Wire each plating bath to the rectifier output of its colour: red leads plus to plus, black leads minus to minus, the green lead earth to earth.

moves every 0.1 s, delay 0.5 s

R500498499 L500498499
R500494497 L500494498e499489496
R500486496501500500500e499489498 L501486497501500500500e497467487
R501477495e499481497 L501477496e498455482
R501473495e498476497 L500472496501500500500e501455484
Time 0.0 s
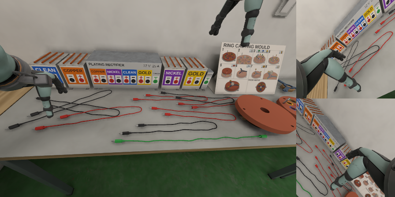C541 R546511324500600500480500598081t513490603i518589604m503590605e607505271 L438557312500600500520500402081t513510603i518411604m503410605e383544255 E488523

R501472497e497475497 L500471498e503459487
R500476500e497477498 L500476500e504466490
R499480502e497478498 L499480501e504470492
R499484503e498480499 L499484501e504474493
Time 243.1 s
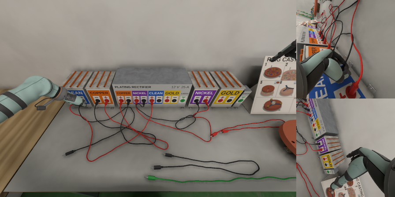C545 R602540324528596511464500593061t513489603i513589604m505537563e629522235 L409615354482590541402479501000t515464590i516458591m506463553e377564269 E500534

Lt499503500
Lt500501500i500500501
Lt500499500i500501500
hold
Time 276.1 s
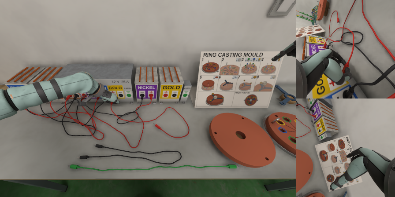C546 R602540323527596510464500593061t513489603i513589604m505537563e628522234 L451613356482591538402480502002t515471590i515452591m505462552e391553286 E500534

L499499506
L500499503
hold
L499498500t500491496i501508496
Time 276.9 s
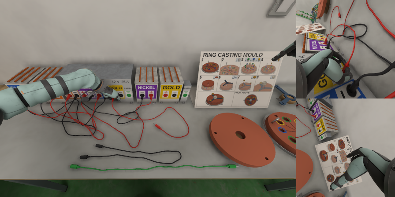C546 R602540323527596511464500593061t513489603i513589604m505537563e628522234 L451614362482591538402480502002t515471590i516451591m505462552e395555290 E500534

L498498506t504473478i506526477
L498499505t504473478
L498499506t503474480i507527476
L499498507
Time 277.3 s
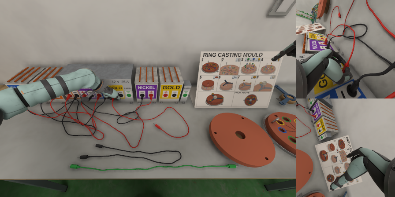C546 R602540323527596511464500593061t513489603i513589604m505537563e628522234 L451614362482591538402479502001t515470590i516451591m505462552e395555290 E500534

L499498508
L499499510
hold
hold
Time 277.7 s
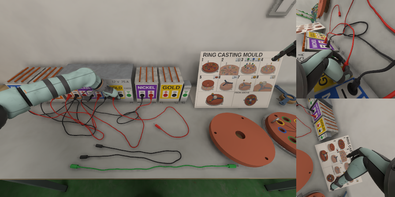C546 R602540323527596511464500593061t513489603i513589604m505537563e628522235 L451614365482591538402479502000t518467588i515451592m505463553e397556291 E500534

hold
L500498502t499481488i505523483
L500498498t499493497i501509496
Lt500501500i500501500
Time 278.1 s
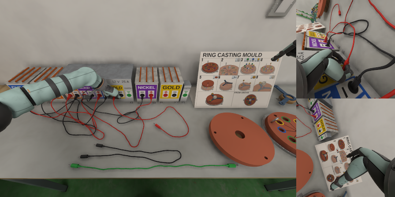C546 R602540323527596511464500593061t513489603i513589604m505537563e628522236 L451614367482591538402479502000t520467587i515451592m505463553e398556293 E500534

L500499499i500499500
Lt500501499i500498499
Lt500501499i500498499
L500498495t500501500i500498499
L500498492501500500500t500501500
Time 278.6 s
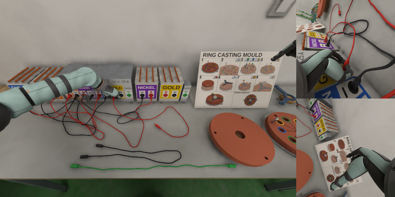C546 R602540323527596511464500593061t513489603i513589604m505537563e628522235 L451614366482590539402479502000t520467588i515450592m505463553e398556292 E500534

L500498490e495495497
L500497490501499500500
L500497490502499500500
L500498491t497501501m500501504
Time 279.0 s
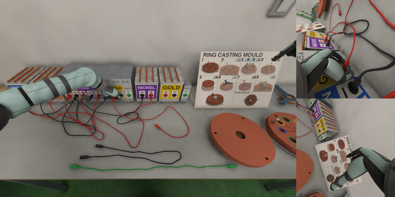C546 R602540323527596511464500593061t513489603i513589604m505537563e628522234 L451614365482591538402479502002t521470587i515448592m505463553e397556291 E500534

L500498494t496502502m500501506
L500499498t496502502m500501506
Lt497502502m500500505
Lm500500504
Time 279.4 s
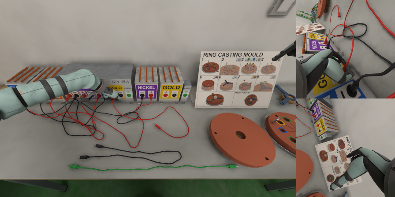C546 R602540323527596511464500593061t513489603i513589604m505537563e628522234 L451613362481590540402479501004t521471587i515447591m505463553e394554289 E500534

Lt498498501i500503500m500499503
Lt499496501i501505500
hold
Lt500497500i501505500
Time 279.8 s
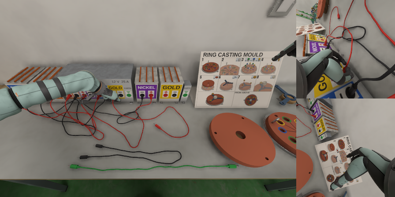C546 R602540323527596511464500593061t513489603i513589604m505537563e628522234 L451614359481589540402479500005t517473589i515447591m505464559e393553288 E500534

Lt500497500i500505500
Li500505500
Lt500501500i500501500
Lt501488493i502512492m500500499
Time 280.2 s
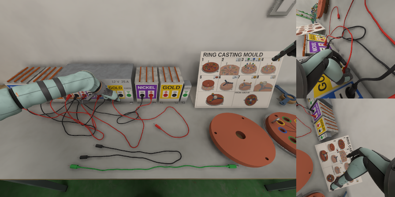C546 R602540323527596511464500593061t513489603i513589604m505537563e628522234 L451614359481590540402479500003t515472590i515449592m505463562e393553288 E500534

Lt503477483i505521482m500500497
Lt505472475i506525474
Lt505473476i506525475m500500497
Lt505473477i506525476m500500497
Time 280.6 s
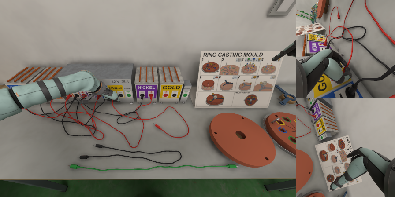C546 R602540323527596511464500593061t513489603i513589604m505537563e628522234 L451614359481590540402479500000t515469591i515454592m505463562e393553288 E500534

Lt505474478
Lm500500497
Lt506474477
hold
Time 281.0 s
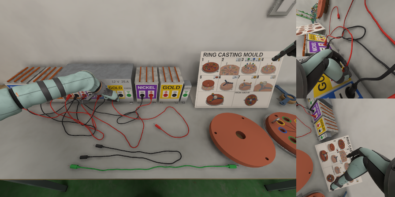C546 R602540323527596511464500593061t513489603i513589604m505537563e628522234 L451614359481590540402479500000t515467589i516456591m505463560e393553288 E500534

Li507526475m500500498
L499498501
L498498502
L498498504m500499498
L499499506
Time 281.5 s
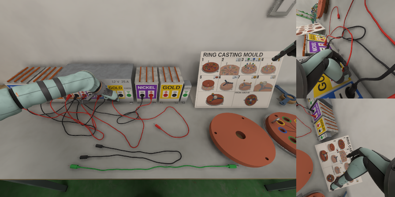C546 R602540323527596511464500593061t513489603i513589604m505537563e628522234 L451614359481590540402479500000t515467589i516455591m505463556e393553288 E500534

L499499507
L498499508
L498500509
L498500509
hold
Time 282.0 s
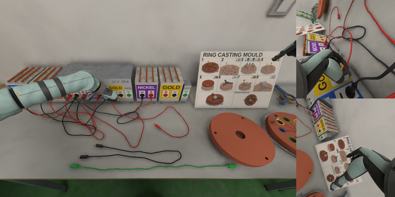C546 R602539323527596511464500593061t513489603i513589604m505537563e628522235 L451613360481590540402479501000t515466589i516455591m506463554e393554289 E500534

hold
hold
L499499502t504474479i507525476
L499499498t502481487i505519485m500501502
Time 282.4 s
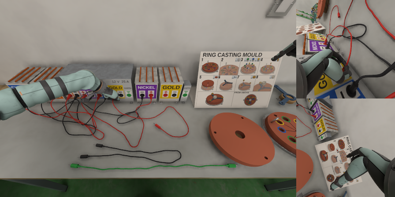C546 R602540323527596511464500593061t513489603i513589604m505537563e628522235 L451614363481590540402479501000t516466589i516455591m506462553e395554290 E500534

L499499498t499496497i501504496m500502506
Lt498508501i499492500m500500507
Lt499509503i499490501m500500506
Lt498509502i498490501m500500504
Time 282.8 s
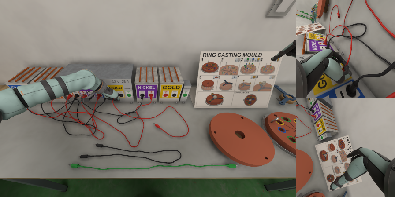C546 R602540323527596511464500593061t513489603i513589604m505537563e628522236 L451614363482589541402479501000t517466588i516455591m506462553e395555290 E500534

Lt499505501i499495501m500500503
Lt500501500i500499500
R498499498500499500500t500503501i500497501 L499496497i500501500
R489505498501493499500t500508501i500492501 L501489493
